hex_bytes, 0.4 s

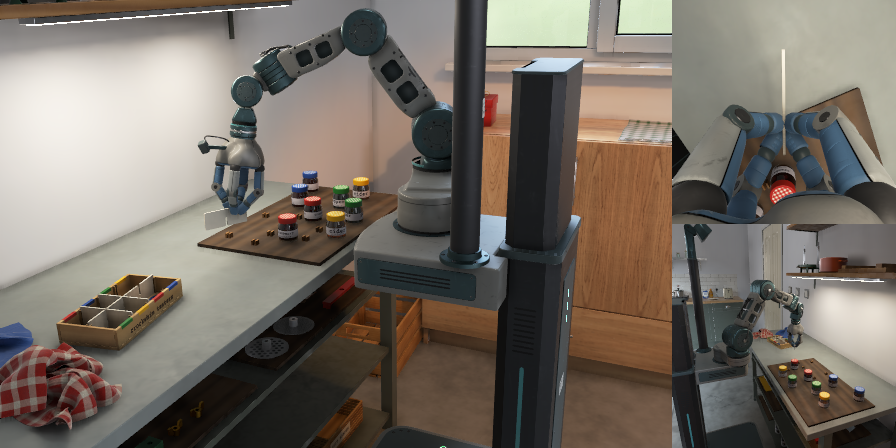R -244 469 1535, -16 98 -13, 9 15 99, 4, tips 0 -12 156, 11 0 157, 0 12 157, -11 0 156. Base. Camera 592, -1 32 95, 100 3 0

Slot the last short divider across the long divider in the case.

9783FF8D879E8B6B88FFF800800800800800800800800800800800800800800800
